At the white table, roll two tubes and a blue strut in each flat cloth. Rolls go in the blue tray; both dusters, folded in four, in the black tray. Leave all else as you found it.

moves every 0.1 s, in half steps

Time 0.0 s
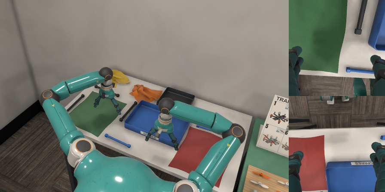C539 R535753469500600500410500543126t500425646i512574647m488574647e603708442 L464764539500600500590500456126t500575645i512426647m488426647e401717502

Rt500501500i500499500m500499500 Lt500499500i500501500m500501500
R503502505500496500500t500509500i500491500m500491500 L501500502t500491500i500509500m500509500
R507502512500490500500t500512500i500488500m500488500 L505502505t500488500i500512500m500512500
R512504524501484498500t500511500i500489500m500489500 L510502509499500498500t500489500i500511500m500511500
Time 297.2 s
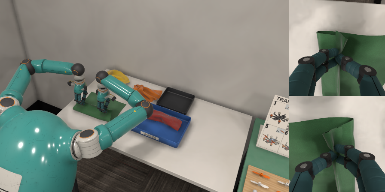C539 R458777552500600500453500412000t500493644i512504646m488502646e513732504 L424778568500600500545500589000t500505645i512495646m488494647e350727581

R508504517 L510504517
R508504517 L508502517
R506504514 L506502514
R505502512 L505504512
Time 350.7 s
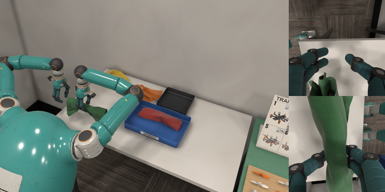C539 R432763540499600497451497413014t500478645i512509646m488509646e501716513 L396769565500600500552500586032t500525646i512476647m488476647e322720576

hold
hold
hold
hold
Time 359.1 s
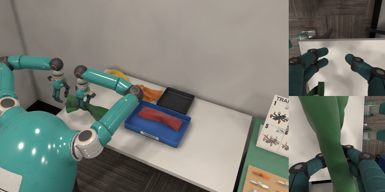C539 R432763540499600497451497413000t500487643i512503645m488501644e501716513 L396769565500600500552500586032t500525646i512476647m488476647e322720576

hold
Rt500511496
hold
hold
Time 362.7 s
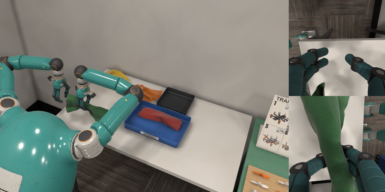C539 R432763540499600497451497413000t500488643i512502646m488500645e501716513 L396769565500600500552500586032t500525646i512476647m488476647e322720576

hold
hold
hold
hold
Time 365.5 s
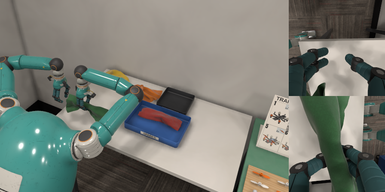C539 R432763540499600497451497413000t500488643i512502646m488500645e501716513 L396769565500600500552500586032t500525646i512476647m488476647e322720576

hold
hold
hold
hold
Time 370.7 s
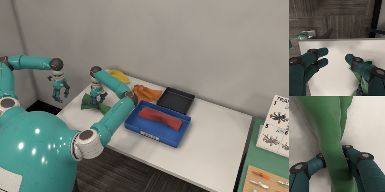C539 R445786568498599485438488422000t500488643i512502646m488500645e495731520 L396769565500600500552500586032t500525646i512476647m488476647e322720576

hold
hold
hold
hold
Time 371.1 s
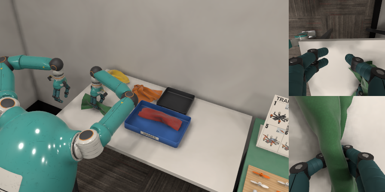C539 R445786568498599485438487422000t500488643i512502646m488500645e495731520 L396769565500600500552500586032t500525646i512476647m488476647e322720576

hold
hold
hold
hold
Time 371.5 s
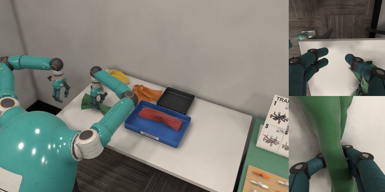C539 R445786568498599485438487422000t500488643i512502646m488500645e495731520 L396769565500600500552500586032t500525646i512476647m488476647e322720576

hold
hold
hold
hold
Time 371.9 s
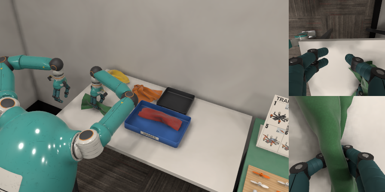C539 R445786568498599485438488422000t500488643i512502646m488500645e495731520 L396769565500600500552500586032t500525646i512476647m488476647e322720576

hold
hold
hold
hold
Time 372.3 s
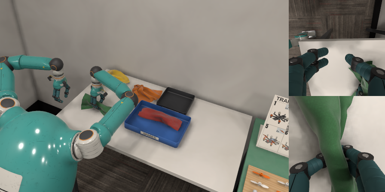C539 R445786568498599485438488422000t500488643i512502646m488500645e495731520 L396769565500600500552500586032t500525646i512476647m488476647e322720576

hold
hold
hold
hold
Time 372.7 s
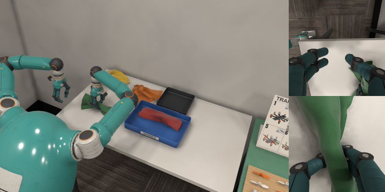C539 R445786568498599485438488422000t500488643i512502646m488500645e495731520 L396769565500600500552500586032t500525646i512476647m488476647e322720576

hold
hold
hold
hold
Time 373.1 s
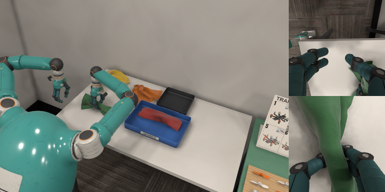C539 R445786568498599485438488422000t500488643i512502646m488500645e495731520 L396769565500600500552500586032t500525646i512476647m488476647e322720576

hold
hold
hold
hold
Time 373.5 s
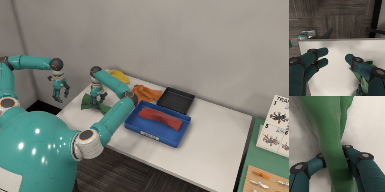C539 R445786568498599485438487422000t500488643i512502646m488500645e495731520 L396769565500600500552500586032t500525646i512476647m488476647e322720576

hold
hold
hold
hold
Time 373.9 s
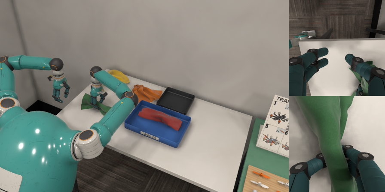C539 R445786568498599485438487422000t500488643i512502646m488500645e495731520 L396769565500600500552500586032t500525646i512476647m488476647e322720576

hold
hold
hold
hold
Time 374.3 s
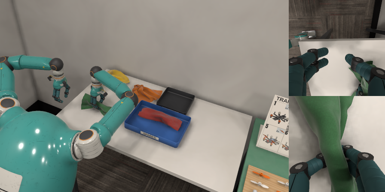C539 R445786568498599485438487422000t500488643i512502646m488500645e495731520 L396769565500600500552500586032t500525646i512476647m488476647e322720576

hold
hold
hold
hold
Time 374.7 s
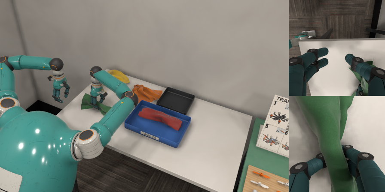C539 R445786568498599485438487422000t500488643i512502646m488500645e495731520 L396769565500600500552500586032t500525646i512476647m488476647e322720576

hold
hold
hold
hold
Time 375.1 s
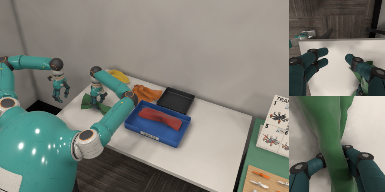C539 R445786568498599485438488422000t500488643i512502646m488500645e495731520 L396769565500600500552500586032t500525646i512476647m488476647e322720576

hold
hold
hold
hold
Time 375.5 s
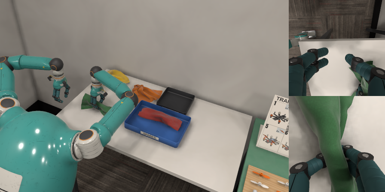C539 R445786568498599485438488422000t500488643i512502646m488500645e495731520 L396769565500600500552500586032t500525646i512476647m488476647e322720576

hold
hold
hold
hold
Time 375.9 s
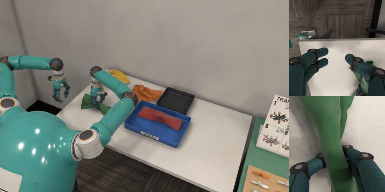C539 R445786568498599485438488422000t500488643i512502646m488500645e495731520 L396769565500600500552500586032t500525646i512476647m488476647e322720576

hold
hold
hold
hold
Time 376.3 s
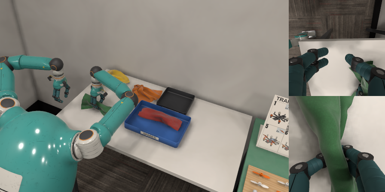C539 R445786568498599485438487422000t500488643i512502646m488500645e495731520 L396769565500600500552500586032t500525646i512476647m488476647e322720576

hold
hold
hold
hold
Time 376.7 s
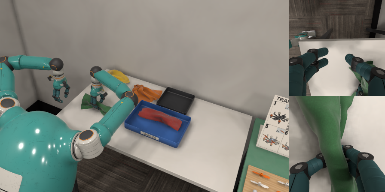C539 R445786568498599485438487422000t500488643i512502646m488500645e495731520 L396769565500600500552500586032t500525646i512476647m488476647e322720576

hold
hold
hold
hold
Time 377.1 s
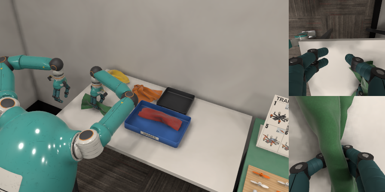C539 R445786568498599485438487422000t500488643i512502646m488500645e495731520 L396769565500600500552500586032t500525646i512476647m488476647e322720576

hold
Rm500491495
Rt500508498i500496497m500497498
Rt500502501i500505500m500507501
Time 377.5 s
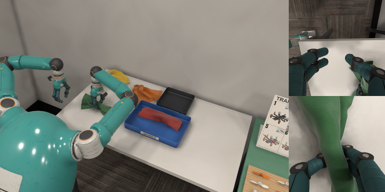C539 R445786568498599485438487422000t500488643i512503646m488501645e495731520 L396769565500600500552500586032t500525646i512476647m488476647e322720576

R500500500t500498502i500511500m500512501
Rt500497502i500510500m500512501
Rt500496502i500508501
Rt500493502i500508501m500506501
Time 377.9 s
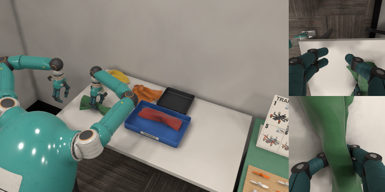C539 R445785568498599485438488422009t500487645i512514647m488513647e495731520 L396769565500600500552500586032t500525646i512476647m488476647e322720576

Rt500493502i500507500
Rt500492502i500503500m500502500
Rt500493501i500499499
Rt500490501i500501500m500504499
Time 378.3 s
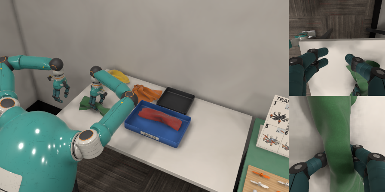C539 R445785568498599486438488422017t500483645i512518647m488516647e495731520 L396769565500600500552500586032t500525646i512476647m488476647e322720576

Ri500501500
R502502501t500492501i500501500
Rm500501500
Rt500492501i500503500m500503500
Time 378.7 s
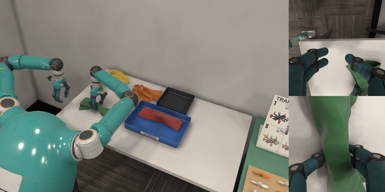C539 R445785568499599486438488422025t500477645i512519647m488520646e495731520 L396769565500600500552500586032t500525646i512476647m488476647e322720576

hold
R500502500t500490500i500505500m500505500
Rt500491500i500504500
hold
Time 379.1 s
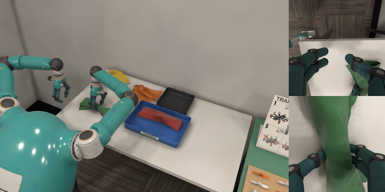C539 R445785568499599486438488422037t500470645i512524647m488524646e495731520 L396769565500600500552500586032t500525646i512476647m488476647e322720576

Rt500496501
Rt500498501
Rt500499501
Rt500500501
Rt500501501
Rt500502501
Rt500503500
Rt500499500i500503500m500503500
Rt500499500
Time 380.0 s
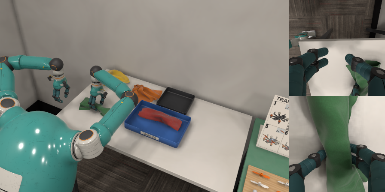C539 R445785568499599486438488422038t500471646i512526647m488526646e495731520 L396769565500600500552500586032t500525646i512476647m488476647e322720576

Rt500499500
R501502498
Rt500496500i500504500m500504500
hold
Rt500496500
